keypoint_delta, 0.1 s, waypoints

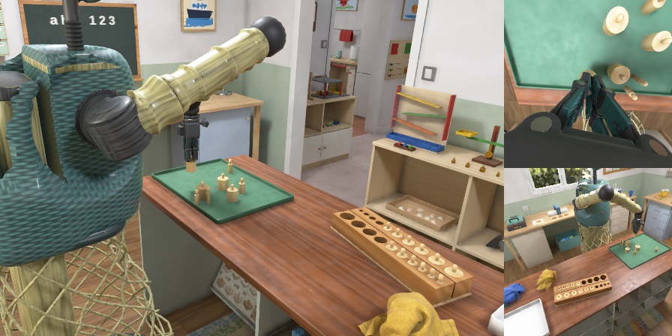R -228 567 1595, 0 100 0, 43 0 -90, 5. Base. Camera 727, 1 36 93, 100 -3 0

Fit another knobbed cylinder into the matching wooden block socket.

R522494481502499494498499503 B500500499
